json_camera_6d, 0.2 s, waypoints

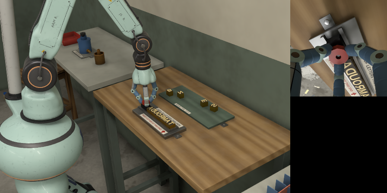R 3 18 1434, 7 88 47, 90 15 -41, 23, tips 0 -19 146, 16 10 146, -17 11 146. Base. Camera 756, -8 -87 -48
{"arm": {"position": [0.003, 0.018, 1.434], "rotation": [0.426, -0.456, 0.781, 0.902, 0.148, -0.406], "gripper": 0.023, "thumb": [0.000, -0.019, 0.146], "index": [0.016, 0.010, 0.146], "middle": [-0.017, 0.011, 0.146]}, "base": [0.000, 0.000, 0.000]}

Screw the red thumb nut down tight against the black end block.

{"arm": {"position": [0.003, 0.017, 1.433], "rotation": [0.796, -0.337, 0.503, 0.602, 0.346, -0.720], "gripper": 0.023, "thumb": [0.000, 0.012, 0.125], "index": [-0.020, -0.014, 0.114], "middle": [0.020, -0.013, 0.113]}, "base": [0.000, 0.000, 0.000]}
